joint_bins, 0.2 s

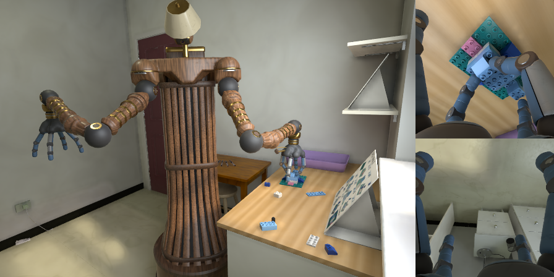R joints 17 64 75 123 -75 -115 -144, 230 -701 286, 0 0 -100, 98 17 0, 195, tips 0 -110 179, 109 0 179, 0 109 179, -109 0 179. L joints 0 58 111 129 -53 -96 -79, 198 604 68, 0 0 -100, -59 -81 0, 28, tips 0 23 178, 116 0 177, 0 -24 178, -119 0 176. Torso joints 369. Base. Camera 1487 -11 566, -98 8 -20, 9 100 -4

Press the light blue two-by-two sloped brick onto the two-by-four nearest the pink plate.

128 128 128 128 128 128 128 255 128 128 128 128 128 128 128 128 128 128 128 128 128 128 128 129 128 127 127 39 128 130 128 128 128 128 128 127 128 128 128 128 128 128 128 128
